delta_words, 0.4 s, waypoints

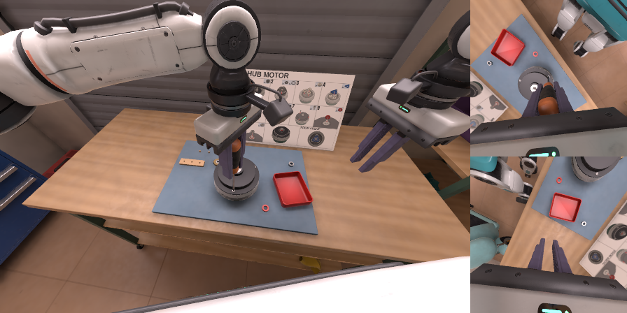R 311 300 241, -1 100 0, -22 0 98, 20. L -6 302 227, 0 100 1, -61 1 -80, 29. Base. Head -8 49. Camera 510, 0 75 66, 100 0 0

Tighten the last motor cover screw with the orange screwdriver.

R right 0 L right 2 down 1 away 1 cw 53 close 29 B500500500
